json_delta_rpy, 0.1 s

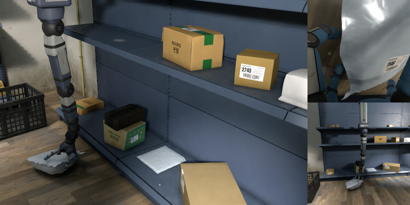R 10 102 104, -25 22 -94, 23 96 17, 150, tips 0 -54 145, 114 0 129, 0 113 130, -59 -1 147. Base. Camera -548 -1646 1217, 53 76 -38, 82 -58 1

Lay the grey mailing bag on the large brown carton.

{"arm": {"position": {"x": -0.7, "y": 1.1, "z": 0.1}, "grip": 0.98, "thumb": {"thumb_x": 0.0, "thumb_y": 1.2, "thumb_z": -0.6}}}
